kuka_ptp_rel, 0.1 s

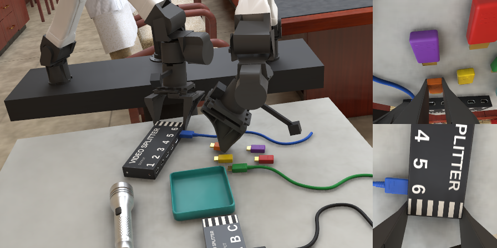R joints 60 37 96 45 102 -101, 334 22 19, 21 -8 -98, -32 -95 0, 70. L joints 12 39 92 50 53 -91, 441 146 14, -14 -59 -80, 97 -23 -1, 19. Camera 1270 110 513, -88 -5 -47, 1 99 -11

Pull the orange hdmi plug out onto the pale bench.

R: GRIP(59.6)
L: PTP_REL {A1 -0.09, A2 0.01, A3 -0.01, A4 0.78, A5 -0.20, A6 0.00}
L: GRIP(34.0)
